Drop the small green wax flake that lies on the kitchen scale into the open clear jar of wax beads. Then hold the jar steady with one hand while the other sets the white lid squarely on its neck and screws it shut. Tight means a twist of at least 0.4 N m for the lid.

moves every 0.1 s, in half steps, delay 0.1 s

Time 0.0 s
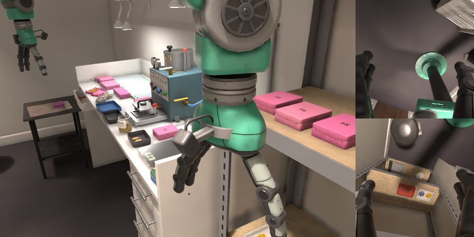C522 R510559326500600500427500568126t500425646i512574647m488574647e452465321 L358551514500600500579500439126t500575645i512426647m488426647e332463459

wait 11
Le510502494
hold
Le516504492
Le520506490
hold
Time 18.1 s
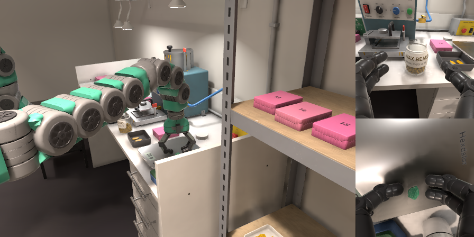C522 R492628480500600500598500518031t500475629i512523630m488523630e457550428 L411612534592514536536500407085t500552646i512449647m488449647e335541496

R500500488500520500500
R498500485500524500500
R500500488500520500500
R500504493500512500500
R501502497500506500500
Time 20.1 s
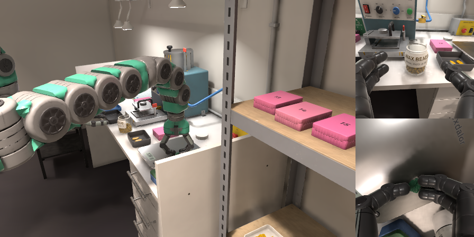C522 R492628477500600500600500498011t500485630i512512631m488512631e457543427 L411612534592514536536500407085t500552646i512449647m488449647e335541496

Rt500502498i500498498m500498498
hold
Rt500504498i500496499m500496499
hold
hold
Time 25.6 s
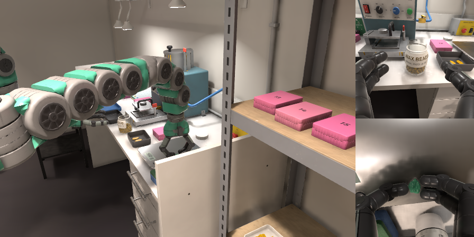C522 R492628475500600500593500536014t500483629i512514630m488514630e458540425 L411612534592514536536500407085t500552646i512449647m488449647e335541496

Rt500503501i500496501m500496501
Rt500499500i500501500m500501500
Rt500501499i500499499m500499499
Rt500502498
hold
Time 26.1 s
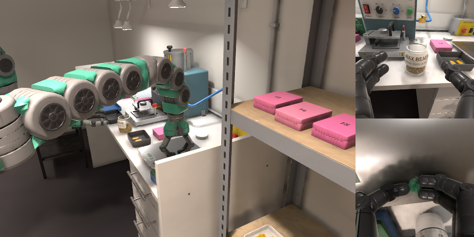C522 R492628475500600500593500536011t500484629i512512630m488512630e458540425 L411612534592514536536500407085t500552646i512449647m488449647e335541496

Rt500503499i500498499m500498499
hold
hold
R500498500
R500494500
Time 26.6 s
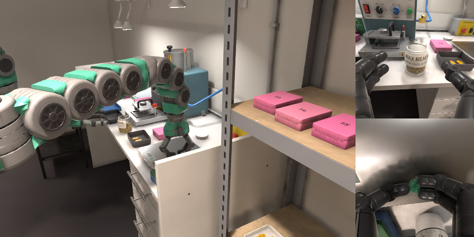C522 R492628475500600500593500536011t500484629i512512630m488512630e458540425 L411612534592514536536500407085t500552646i512449647m488449647e335541496

R500488500
R500484500
R500482500
R500484500
R502490499
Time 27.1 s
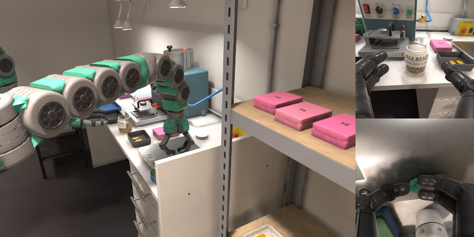C522 R492625475500600500594500535011t500484629i512512630m488512630e457538424 L411612534592514536536500407085t500552646i512449647m488449647e335541496

hold
R500500500
hold
R497498502
R489488512502502499500
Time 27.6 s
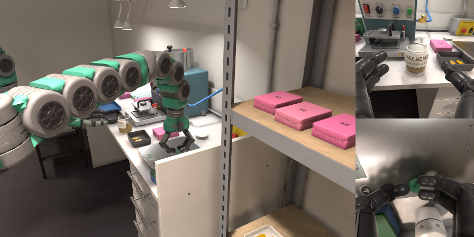C522 R492623475500600500594500535011t500484629i512512630m488512630e457538424 L411612534592514536536500407085t500552646i512449647m488449647e335541496

R477476524504502500500
R467464534506504499500
R459458544508506497500
R451452554509506499500
R447448559511508498500
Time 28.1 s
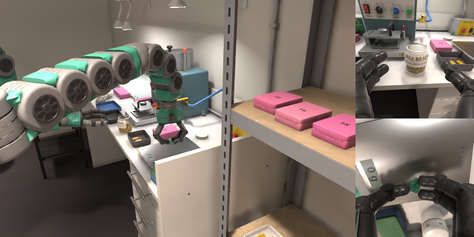C522 R484615483502600505595497532011t500484629i512512630m488512630e450531428 L411612534592514536536500407085t500552646i512449647m488449647e335541496

R441452565512510497500
R438458567513510499500
R436466571515510498500
R434472572517512497500
R432478573518512498500
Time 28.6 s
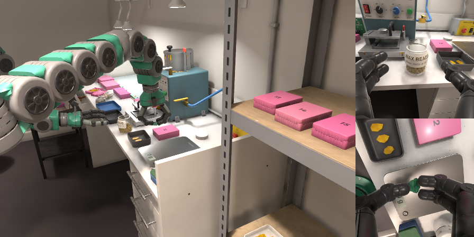C522 R470604499504599515597492524011t500484629i512512630m488512630e440527432 L411612534592514536536500407085t500552646i512449647m488449647e335541496

R432484573519512500500
R434490572519512500500
R434492569518512498500
R439494564518512498500
R443496564516510499500
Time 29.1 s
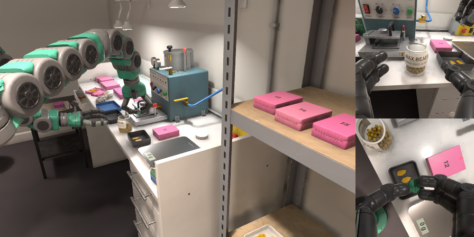C522 R452600519508595530599489511011t500484629i512512630m488512630e427527439 L411612534592514536536500407085t500552646i512449647m488449647e335541496

R449498558514510500500
R453502553514508500500e468526517
R457504548512506500500
R463508542509504499500
R464512537506504501500
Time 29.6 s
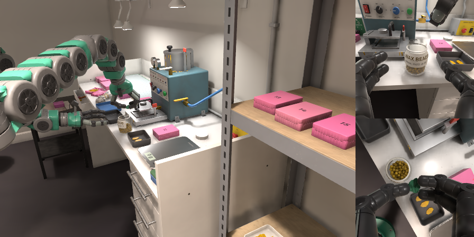C522 R439600535511591540599488501011t500484629i512512630m488512630e417533445 L411612534592514536536500407085t500552646i512449647m488449647e335541496

R472510531506502501500
R484510519
R494502509502500499500
hold
R502500499
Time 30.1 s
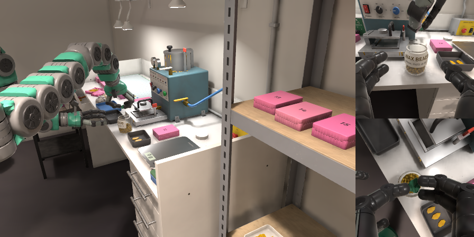C522 R432602541511589543599488499011t500484629i512512630m488512630e412543449 L411612534592514536536500407085t500552646i512449647m488449647e335541496

hold
hold
Rt500502499i500499500m500499500
Rt500501500i500499500m500499500
Rt500499500i500501500m500501500
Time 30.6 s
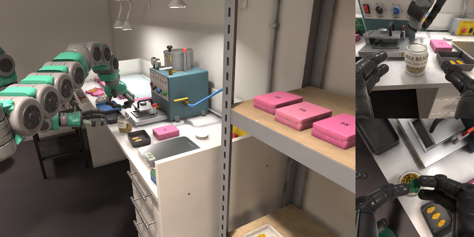C522 R433602541511589543599488499011t500484629i512512630m488512630e412543449 L411612534592514536536500407085t500552646i512449647m488449647e335541496

Rt500498500i500502500m500502500
Rt500497500i500503500m500503500
Rt500493500i500508500m500508500
Ri500508500m500508500
hold
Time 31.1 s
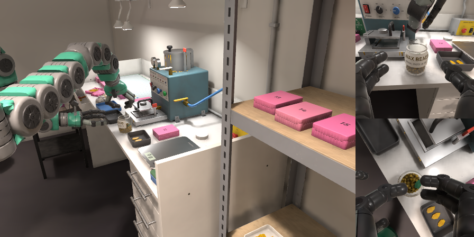C522 R433602541511589543599488499021t500479629i512517630m488517630e412543449 L411612534592514536536500407085t500552646i512449647m488449647e335541496

hold
hold
hold
hold
hold
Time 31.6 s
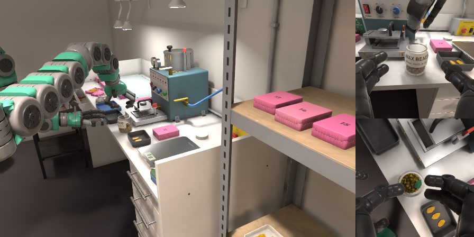C522 R433602541511589543599488499028t500477629i512522630m488522630e412543449 L411612534592514536536500407085t500552646i512449647m488449647e335541496

hold
hold
hold
hold
hold
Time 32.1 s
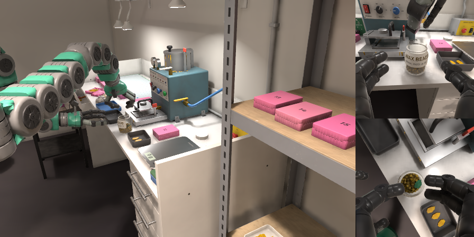C522 R433602541511589543599488499028t500477629i512522630m488522630e412543449 L411612534592514536536500407085t500552646i512449647m488449647e335541496

Rt500498503i500502503m500502503
Rt500488511i500513511m500513511
Rt500469517i500532517m500532517
Rt500459514i500540514m500540514
Rt500463506i500534506m500534506
